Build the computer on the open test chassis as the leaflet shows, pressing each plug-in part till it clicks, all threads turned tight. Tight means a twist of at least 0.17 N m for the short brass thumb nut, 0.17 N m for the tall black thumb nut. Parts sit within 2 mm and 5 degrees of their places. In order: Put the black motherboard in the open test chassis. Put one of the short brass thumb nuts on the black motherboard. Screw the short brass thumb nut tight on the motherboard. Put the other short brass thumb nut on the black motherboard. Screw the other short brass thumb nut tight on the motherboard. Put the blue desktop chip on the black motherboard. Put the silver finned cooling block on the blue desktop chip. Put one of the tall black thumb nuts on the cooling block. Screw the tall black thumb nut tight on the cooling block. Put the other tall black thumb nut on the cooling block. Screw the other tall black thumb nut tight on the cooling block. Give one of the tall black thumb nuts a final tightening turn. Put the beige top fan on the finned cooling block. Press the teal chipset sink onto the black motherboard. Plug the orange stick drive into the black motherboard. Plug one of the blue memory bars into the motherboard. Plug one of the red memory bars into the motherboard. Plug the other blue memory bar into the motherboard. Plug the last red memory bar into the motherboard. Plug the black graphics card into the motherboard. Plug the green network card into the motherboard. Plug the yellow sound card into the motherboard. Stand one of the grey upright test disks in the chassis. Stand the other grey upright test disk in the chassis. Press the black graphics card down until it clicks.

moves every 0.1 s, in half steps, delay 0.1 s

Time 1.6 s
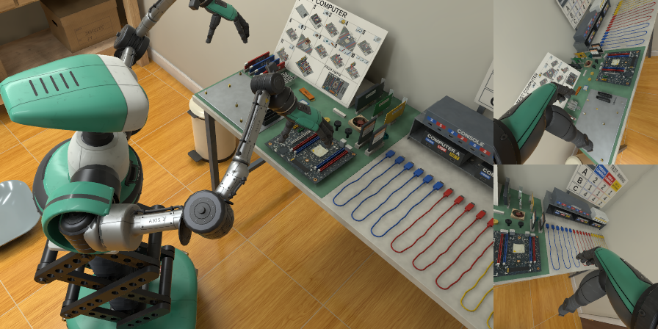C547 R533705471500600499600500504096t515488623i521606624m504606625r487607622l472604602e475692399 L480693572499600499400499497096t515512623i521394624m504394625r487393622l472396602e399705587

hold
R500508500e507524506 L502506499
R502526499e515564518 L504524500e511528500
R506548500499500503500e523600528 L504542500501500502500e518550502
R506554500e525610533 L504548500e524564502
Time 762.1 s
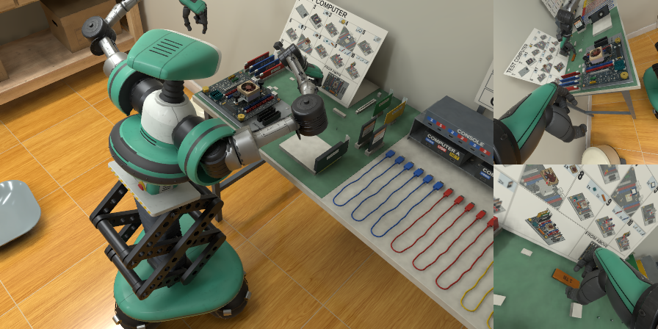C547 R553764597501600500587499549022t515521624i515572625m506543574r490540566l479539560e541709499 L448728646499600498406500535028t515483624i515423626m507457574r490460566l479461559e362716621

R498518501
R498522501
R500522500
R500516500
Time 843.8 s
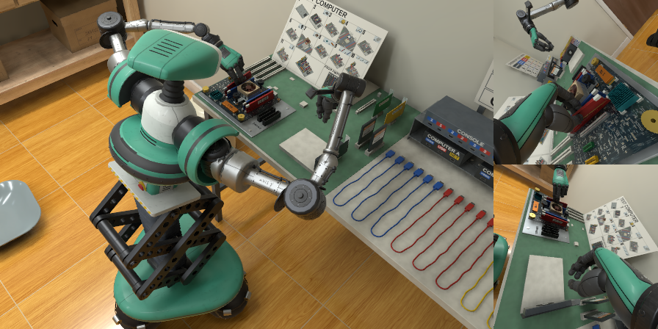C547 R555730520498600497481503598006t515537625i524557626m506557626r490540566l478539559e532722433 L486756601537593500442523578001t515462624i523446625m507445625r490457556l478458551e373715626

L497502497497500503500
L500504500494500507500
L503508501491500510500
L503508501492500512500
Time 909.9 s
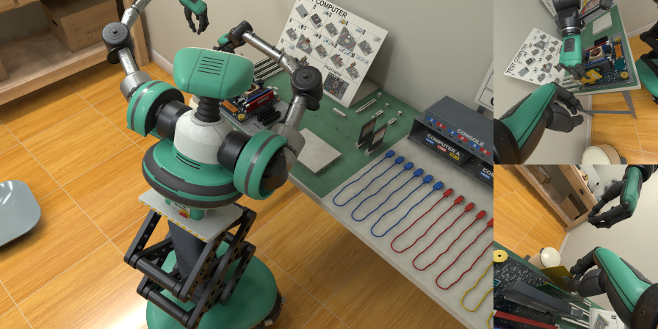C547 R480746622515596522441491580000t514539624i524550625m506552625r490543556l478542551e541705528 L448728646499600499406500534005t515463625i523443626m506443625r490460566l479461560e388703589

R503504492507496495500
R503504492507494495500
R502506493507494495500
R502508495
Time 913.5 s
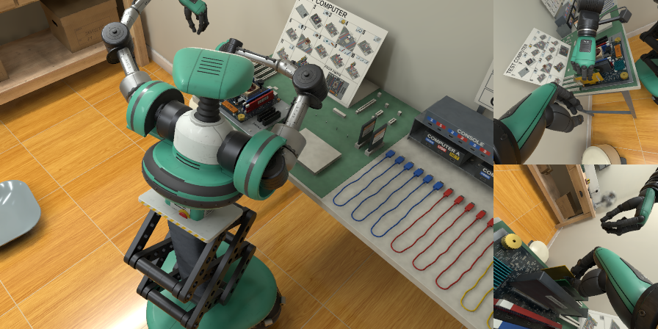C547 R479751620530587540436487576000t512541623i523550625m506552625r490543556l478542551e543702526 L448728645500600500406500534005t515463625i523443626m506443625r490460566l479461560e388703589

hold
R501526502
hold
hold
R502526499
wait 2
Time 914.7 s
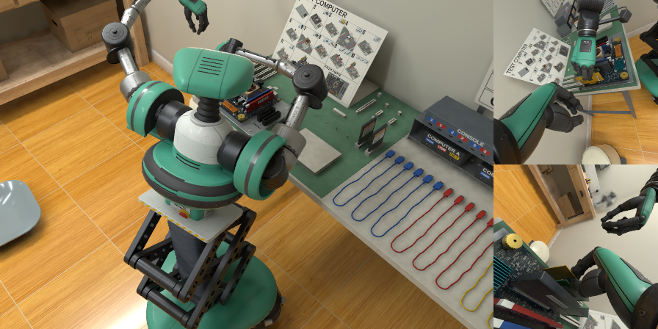C547 R479753620530587539436488576000t511539623i523552626m506553625r490543556l478542551e543703526 L448728646499600499406500534005t515463625i523443626m506443625r490460566l479461560e388703589

R501498502t501498500i500503500m500502500
R500492500t501497500i500504500m500503500
R498486501t500497500i500502500
R498480501
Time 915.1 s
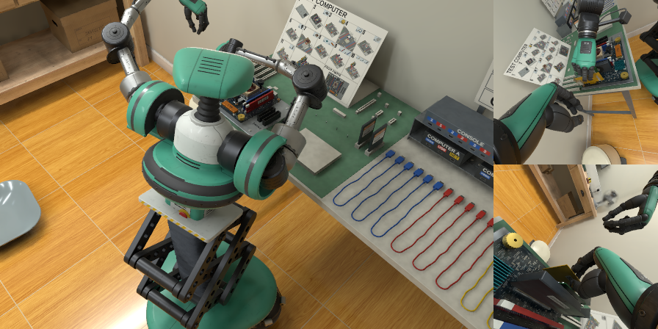C547 R479751620530587539436488576005t512536623i523555626m506556625r490543556l478542551e543702526 L448728646500600500406500534005t515463625i523443626m506443625r490460566l479461560e388703589

R502474499t501497501i500505500m500504500r500499502l500498504
R515464490498500501500t502494501i500509500m500507500r500498506l500499503
R534458477497500503500t503495501i501508500m501507500r500499504l501498505
R564468454494498507500l500500503e565486452
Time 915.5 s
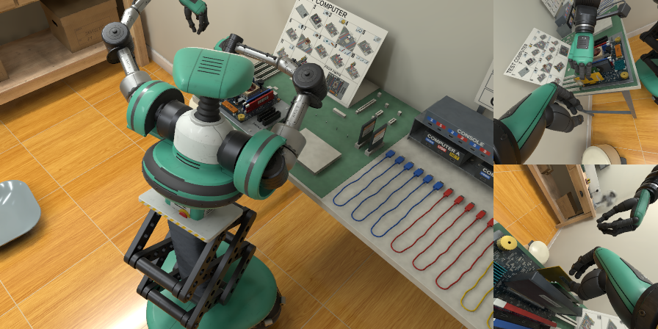C547 R481746619529588538436488576015t513532624i523561626m506561625r490541560l478541554e546700523 L448728646500600500406500534005t515463625i523443626m506443625r490460566l479461560e388703589

R591482436492498507500r500500502e586492433
R608490423490498508500l500500502e596504419
R611496420488500509500t500499500r500500502e593516412
R613494421486500509500r500500502e584520404
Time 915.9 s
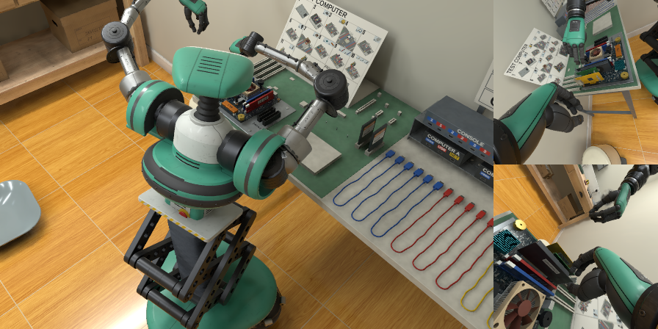C547 R499742605524591534436489576020t515530624i524564626m506564625r490541563l478540558e564701507 L448728645500600499406500534005t515463625i523443626m506443625r490460566l479461560e388703589

R611492420486498508500r500500502l501500501e572522402
R610494418486498508500r500500502e563530399
R611492420488498509500e554528399
R613496419488498509500r500499501l500499501e543532398
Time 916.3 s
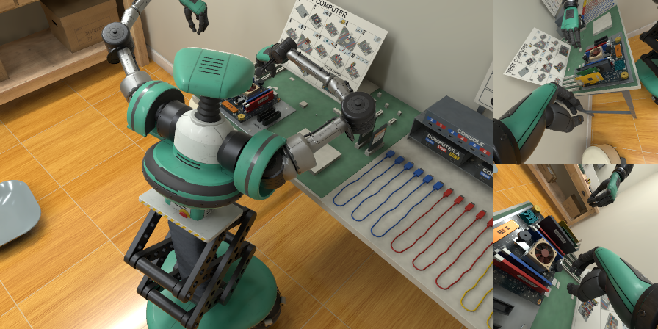C547 R521740589518595526436491576020t515529624i524564626m506564625r490541565l479540559e578706486 L448728646500600500406500534005t515463625i523443626m506443625r490460566l479461560e388703589

R613496419486498509500e533534400
R613494419486500508500r500499501e522532406
R613492419486500508500e514530413
R613494419486498508500e507526423
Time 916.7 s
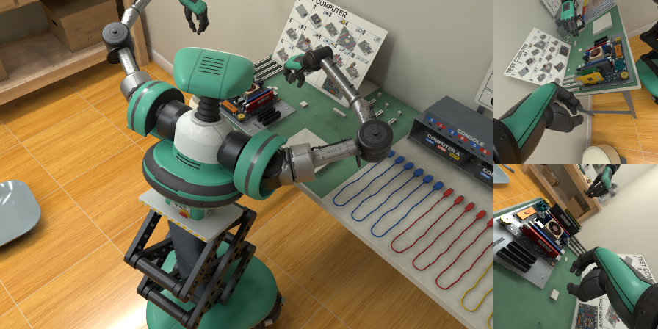C547 R546739570511598518436493576020t515529624i524564626m506564625r490540566l478539560e583712466 L448728646500600500406500534005t515463625i523443626m506443625r490460566l479461560e388703589

R611496420486498509500e502524426
R612494422488498509500e498516437
R613494419486498509500
R613494419486498509500
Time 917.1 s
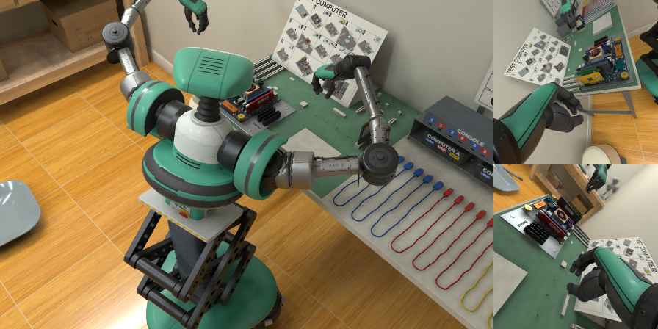C547 R569738553504599511435495576020t515529624i524564626m506564625r490540566l478539560e583717452 L448728646500600500406500534005t515463625i523443626m506443625r490460566l479461560e388703589

R611494420486500508500
R608496423488500507500
R597498429488498507500
R573514445491498505500
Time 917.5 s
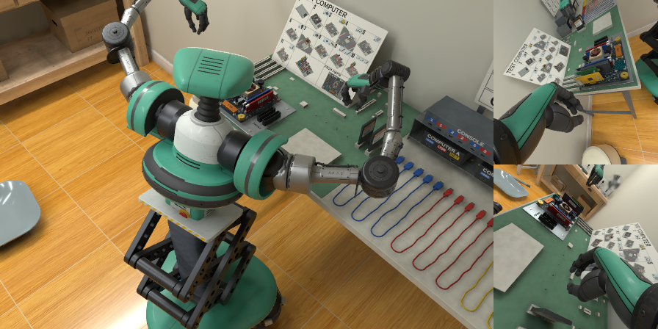C547 R588737539499600504435496576020t515529624i524564626m506564625r490540566l478539560e582719447 L448728646500600500406500534005t515463625i523443626m506443625r490460566l479461560e388703589

R547532465
R523538483496500501500
R509530495
R500516500
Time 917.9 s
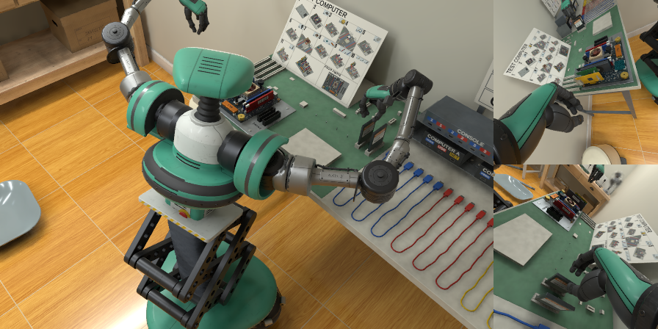C547 R596742532496600501434497575020t515529624i524564626m506564625r490540566l478539560e582721445 L448728646499600500406500534005t515463625i523443626m506443625r490460566l479461560e388703589

hold
hold
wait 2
R501500502497500499500
R503504501497498499500e501492504
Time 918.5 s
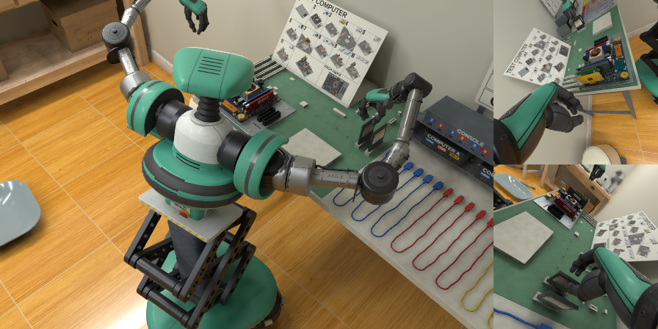C547 R596744533497600500434498575020t515529624i524564626m506564625r490540566l478539560e582721445 L448728646499600500406500534005t515463625i523443626m506443625r490460566l479461560e388703589

R502510499
R500516500
R499518498498500501500
R500514500
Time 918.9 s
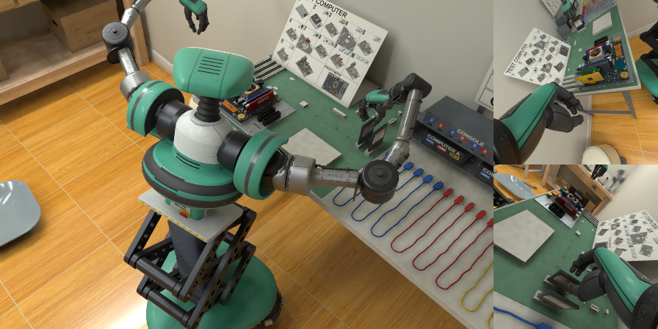C547 R596746533497600499434499575020t515529624i524564626m506564625r490540566l478539560e582721445 L448728646499600500406500534005t515463625i523443626m506443625r490460566l479461560e388703589

R500506500
hold
hold
Rt500505500i500494500m500495500
hold
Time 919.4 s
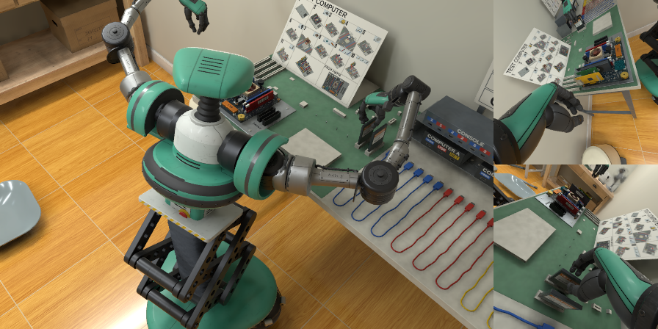C547 R596748533497600499434499575020t515529624i524564626m507564625r490540566l478539560e582721445 L448728646499600500406500534005t515463625i523443626m506443625r490460566l479461560e388703589

Ri500494500m500495500
Rt500504500i500494500m500495500
Rt500504500i500494500m500495500
Rt500504500i500493499m500495500
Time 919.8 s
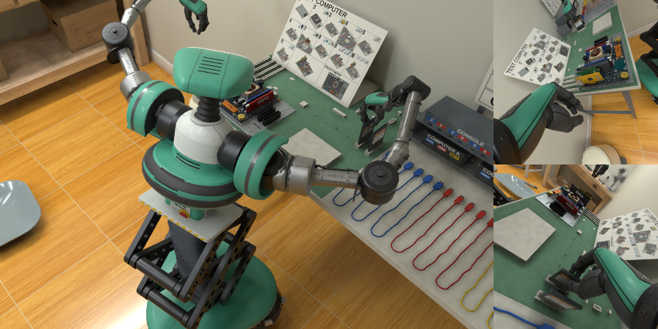C547 R597748533497600499434499575007t515535624i524556626m507558625r490540566l478539560e582721445 L448728646499600500406500534005t515463625i523443626m506443625r490460566l479461560e388703589

Rt500499500i500498499m500495500
Rt501504499i499496499m500499499
Rt501511496i498494498m499497498r500500498l501500498
Rt502518494i498492497m499495497r500500497
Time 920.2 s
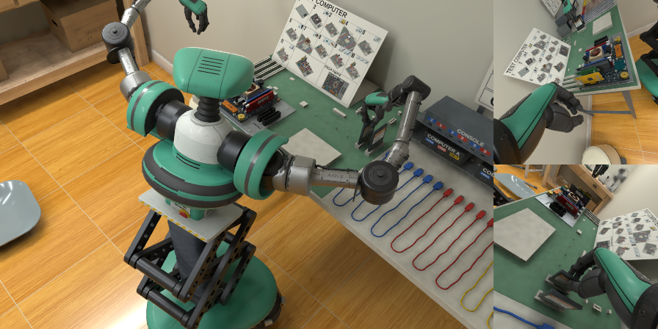C547 R597748533497600499434499575005t515535625i524554626m507554625r490540566l478539560e582721445 L448728646499600500406500534005t515463625i523443626m506443625r490460566l479461560e388703589

Rt502519493i497491496m499493496l501501497
Ri497490496r500500497
Rt502517494r500500497l501501497
hold
Rr500500497l500500498
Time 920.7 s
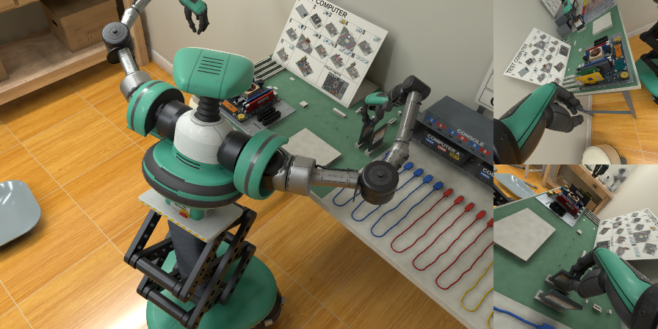C547 R596748533497600499434499575002t515537624i523554626m506554625r490540561l479540555e582721445 L448728646499600500406500534005t515463625i523443626m506443625r490460566l479461560e388703589

R500494500l500500498
R500486500r500501497l500500498
R500468500
R497450499t502517494r500501498l500501498
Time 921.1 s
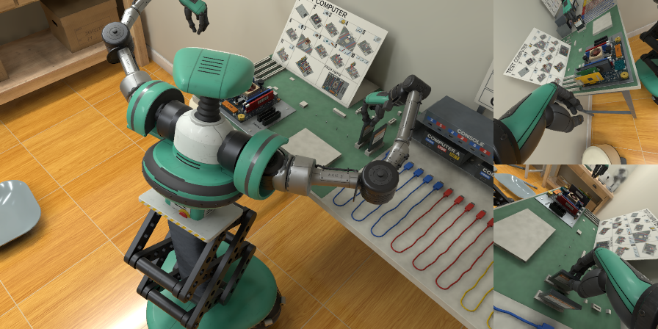C547 R597746533497600499434499575002t515537624i523554626m506554625r490540558l479540553e582720446 L448728646499600500406500534005t515463625i523443626m506443625r490460566l479461560e388703589

R479438506
R451438516
R423452527r500501499l500501499
R403476532502500499500
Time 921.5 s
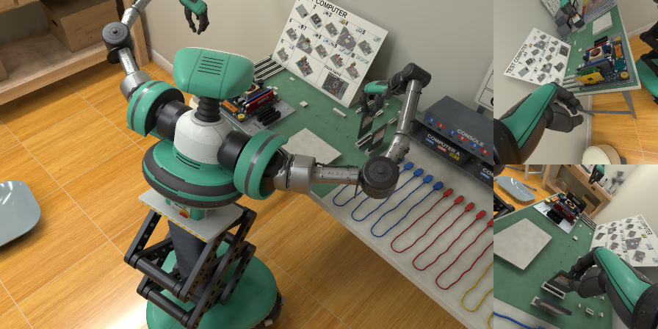C547 R590734535497600499434499575002t514537624i523553626m506554625r490541557l478541551e582718449 L449728646499600500406500534005t515463625i523443626m506443625r490460566l479461560e388703589

R394492536e500494500
R391498535r499502499e501490504
R389498535501502502500e502488516
R390500537e503490525
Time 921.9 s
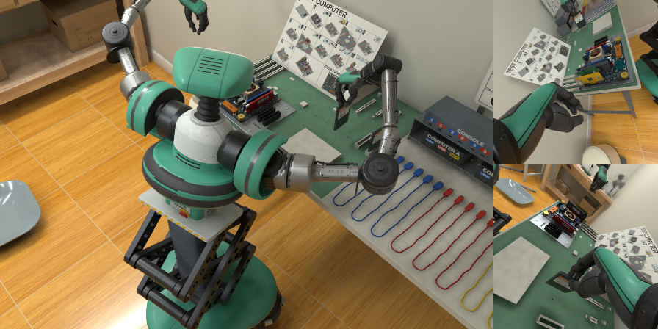C547 R569732542498600499434499575002t514537624i523553626m506554625r490543556l478542551e582716450 L448728646499600500406500534005t515463625i523443626m506443625r490460566l479461560e388703589

R391500539503502501500e501486532
R388498538e501480536
R387498536e501478542
R390498537e499476554
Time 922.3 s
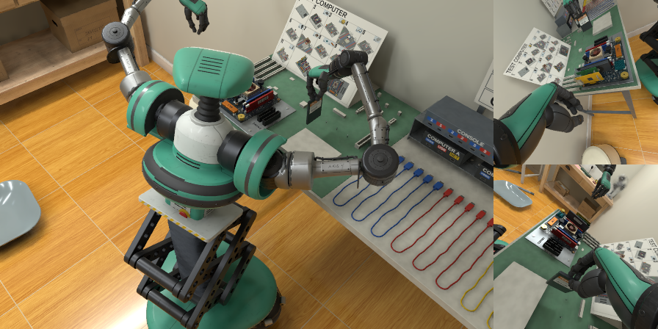C547 R546732550498600500435499576002t514537624i523553626m506554625r490543556l478542551e583712458 L448728646499600499406500534005t515463625i523443626m506443625r490460566l479461560e388703589

R392498536503500501500e496474557
R398498534e492472559
R413504529
R435518520
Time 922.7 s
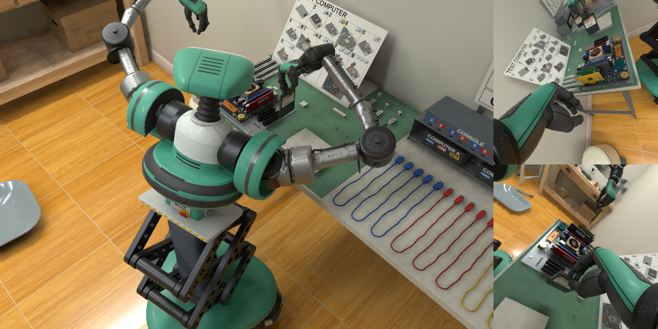C547 R524732557498600500435498576002t514537624i523553626m506554625r490543556l478542551e581706470 L448728646499600500406500534005t515463625i523443626m506443625r490460566l479461560e388703589

R462528512
R485526506
R498518501
Rt501517494i499491497m500494498
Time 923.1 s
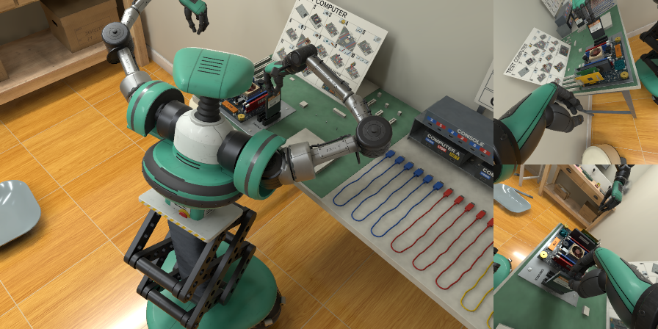C547 R517737560498600501435498576002t514537624i523553626m506554625r490543556l478542551e581707473 L448728646499600500406500534005t515463625i523443626m506443625r490460566l479461560e388703589

hold
hold
Rm499492496
hold
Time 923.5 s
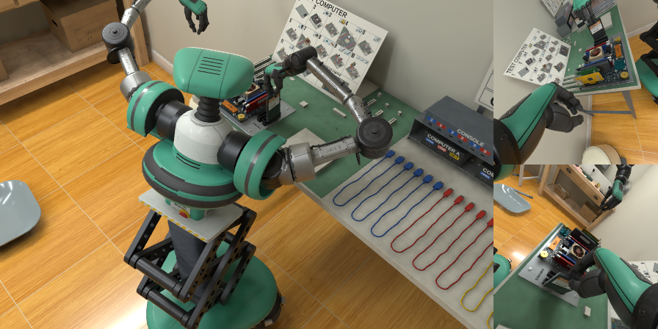C547 R517738560497600501435498576002t514537624i525552626m506555626r490543556l478542551e581707473 L448728646499600500406500534005t515463625i523443626m506443625r490460566l479461560e388703589

hold
R500500500502502499500
R500498500503506501500
R500498500503508501500
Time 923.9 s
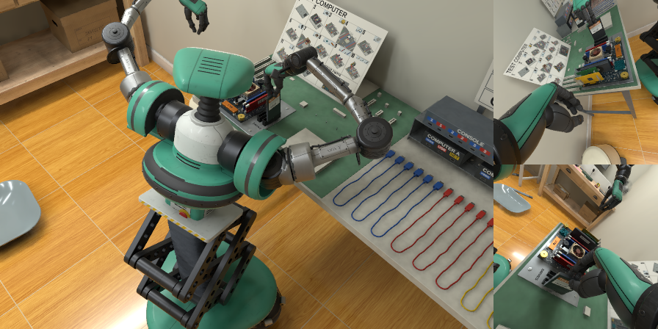C547 R518738560497600502436497577002t514537624i525552626m506555625r490543556l478542551e581707473 L448728646499600499406500534005t515463625i523443626m506443625r490460566l479461560e388703589

R499498498503508503500
R498498501505508502500
R500496500505510502500
R500496500503510503500
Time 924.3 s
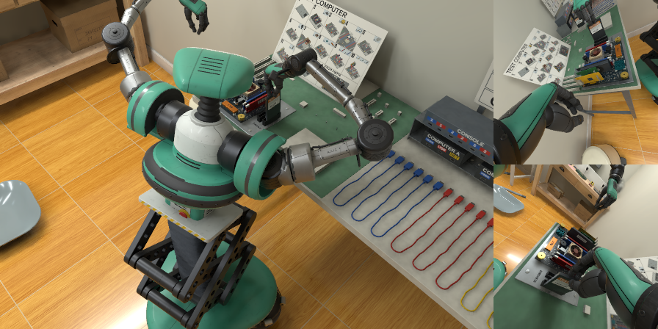C547 R517737560496600505440494580002t514537624i525552626m506555625r490543556l478542551e582707471 L448728646499600500406500534005t515463625i523443626m506443625r490460566l479461560e388703589

R500498500503508503500
R498500501503506503500
R498498501503506501500
R500498500
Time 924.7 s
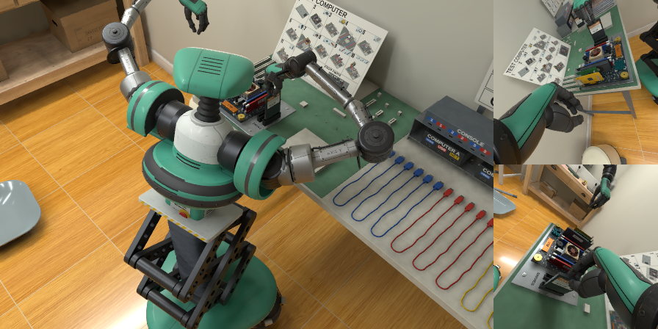C547 R517737560494600507445491583002t514537624i525552626m506555625r490543556l478542551e582708469 L448728646499600500406500534005t515463625i523443626m506443625r490460566l479461560e388703589

hold
Rt503517494
hold
hold
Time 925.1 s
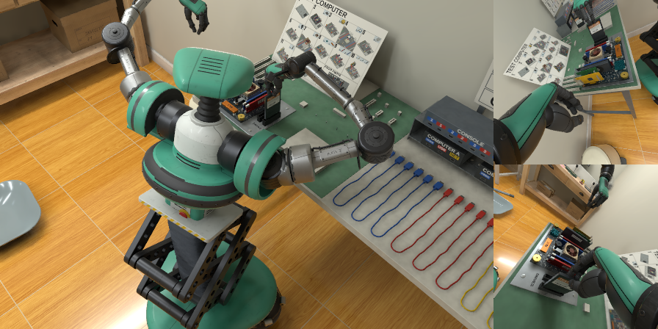C547 R517737560494600507446491584002t514537624i525552626m506555625r490543556l478542551e582708469 L448728646499600500406500534005t515463625i523443626m506443625r490460566l479461560e388703589

R499500498
R499502498501500502500
R499504498
R499506498501500502500
R499508498
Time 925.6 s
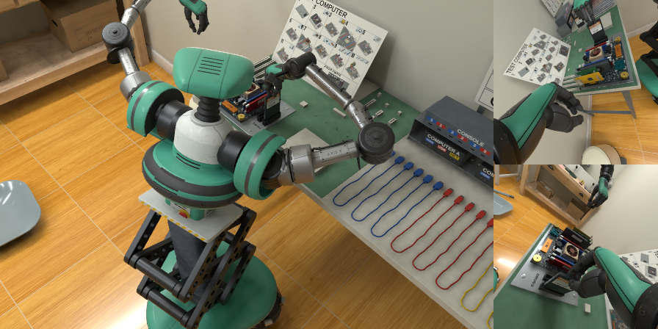C547 R517738560493599508446490584002t514537624i525552626m506555625r490543556l478542551e582708469 L448728646499600500406500534005t515463625i523443626m506443625r490460566l479461560e388703589

R500508500
R500508500
R500510500
R500510500e499498498
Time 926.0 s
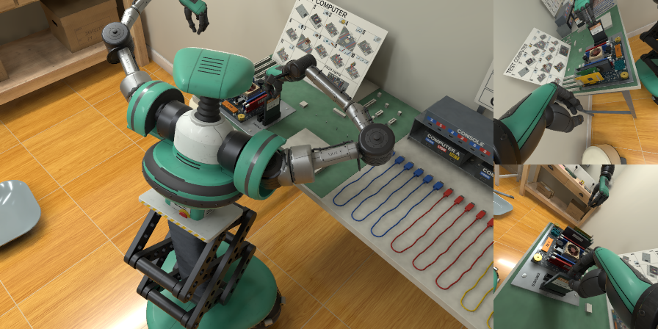C547 R517740560493599508446490584002t514537624i525552626m506555625r490543556l478542551e582709468 L448728646499600500406500534005t515463625i523443626m506443625r490460566l479461560e388703589

R499510498e499496496
R499510498
R499512498
R500508500t503517494i497491496m500491495
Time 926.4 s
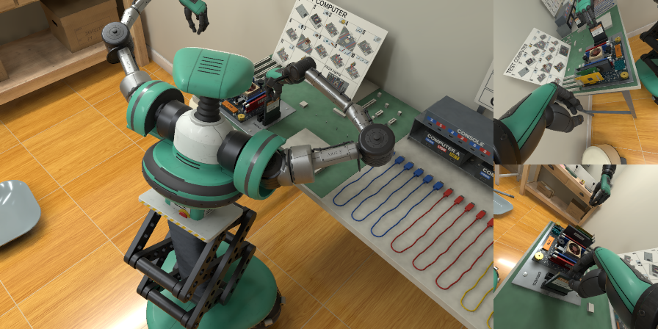C547 R517742560493599508446490584002t514537624i525552626m506555625r490543556l478542551e582709468 L448728646499600499406500534005t515463625i523443626m506443625r490460566l479461560e388703589

R500508500
R500506500
R500504500
R500504500
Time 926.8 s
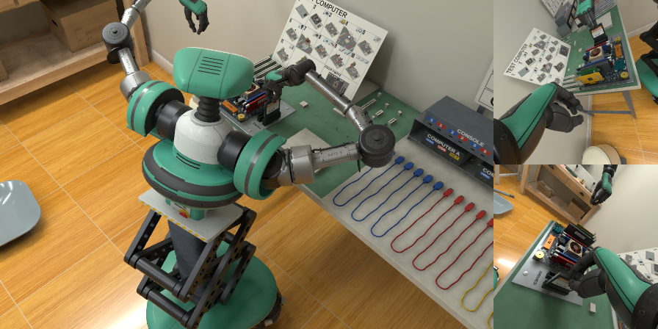C547 R517744560493599508446490584002t514537624i524552626m506555625r490543556l478542551e582710468 L448728646499600500406500534005t515463625i523443626m506443625r490460566l479461560e388703589

hold
hold
R499504498t505527488i496487494m499488493r500500501l501500501
R500510500t506536481i495482491m498483490
R500514500t507537481i495481491
